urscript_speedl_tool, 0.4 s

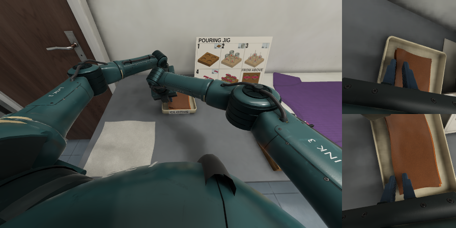R -13 411 461, 18 89 42, 98 -21 2, 16. L -18 410 633, 18 87 46, 98 -21 3, 16. Base. Head 17 49. Camera 453, 0 75 66, 100 0 0

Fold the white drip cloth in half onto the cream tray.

speedl(in_tool([0.020, 0.002, -0.069, 0.15, 0.00, 0.07]), a=5) # right
rq_move(199) # right
speedl(in_tool([0.022, 0.000, -0.071, 0.15, 0.02, 0.06]), a=5) # left
rq_move(200) # left
set_base([0.000, 0.000, 0.000])
set_head([0.00, 0.00])
